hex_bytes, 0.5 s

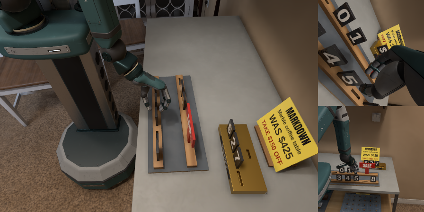R -32 552 454, 1 93 -37, 100 0 4, 24, tips 15 27 124, 21 66 125, 4 67 125. Base. Camera 663, -3 77 64, 100 4 0

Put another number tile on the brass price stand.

8D480FA06800818821DAD8018518028007B17FF8007AF801800800800
